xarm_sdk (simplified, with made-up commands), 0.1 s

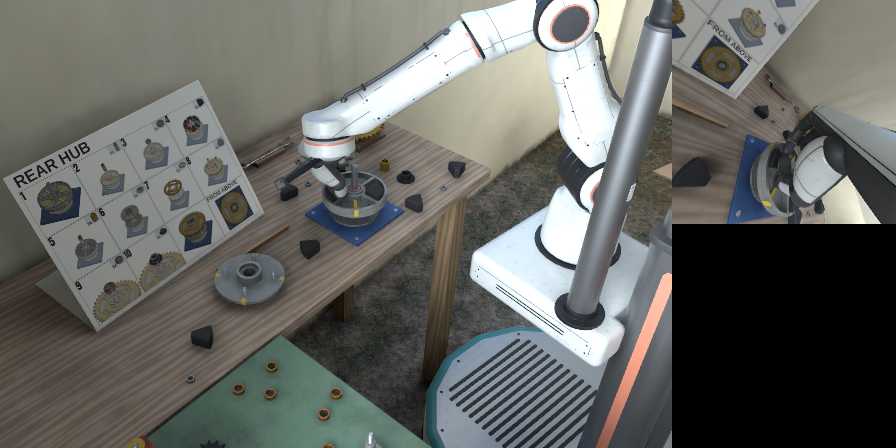R 437 330 81, -6 -37 -93, 97 -25 4, 0, tips 26 58 149, 25 85 157, 9 64 89, -14 61 80, -31 59 72. Base. Camera -483 1052 957, 61 -47 -64, -62 -78 -1
arm.set_servo_cartesian([436.8, 330.3, 80.8, 177.6, 21.9, 74.4])
arm.set_gripper_position(0)
arm.move_thumb(25.8, 58.3, 149.3)
arm.move_index(25.0, 85.1, 157.4)
arm.move_middle(9.3, 63.8, 88.9)
arm.move_ring(-14.0, 61.1, 79.6)
arm.move_little(-30.9, 59.2, 72.2)
base.move(0.0, 0.0, 0.0)

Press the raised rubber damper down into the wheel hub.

arm.set_servo_cartesian([434.4, 331.2, 80.0, 177.9, 22.0, 74.8])
arm.move_thumb(25.9, 58.8, 148.9)
arm.move_index(28.0, 68.6, 148.5)
arm.move_middle(9.3, 63.0, 88.9)
arm.move_ring(-14.1, 61.5, 79.0)
arm.move_little(-30.3, 59.2, 72.3)
base.move(-0.2, 0.1, 0.0)
